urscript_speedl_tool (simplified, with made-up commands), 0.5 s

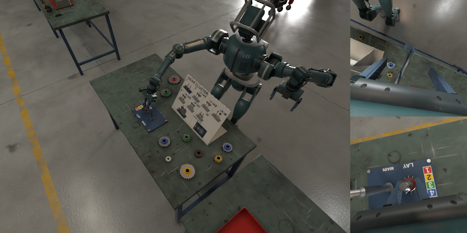R -227 1127 950, -39 87 -30, -62 -1 78, 34. L 580 835 718, 0 100 1, 73 1 -68, 110. Base. Camera 1213, -1 80 60, 100 1 0

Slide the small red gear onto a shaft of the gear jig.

right: speedl(in_tool([-0.029, 0.000, 0.053, 0.00, 0.00, 0.00]), a=5)
right: rq_move(254)
left: speedl(in_tool([0.000, 0.000, 0.000, 0.00, 0.00, 0.00]), a=5)
left: rq_move(0)
set_base([0.000, 0.000, 0.000])
